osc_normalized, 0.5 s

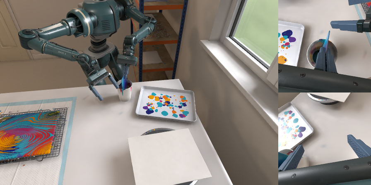R 481 -423 1005, 74 -1 -67, -1 -100 0, 110. L 463 -275 1012, 25 -61 -76, -92 -39 1, 1. Camera 1032 -900 1634, -45 60 -66, 80 60 1

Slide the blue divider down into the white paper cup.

[0.000, 0.000, 0.000, 0.000, 0.000, 0.000, -0.99, -0.002, -0.003, -0.119, 0.005, -0.004, 0.000, 1.00]
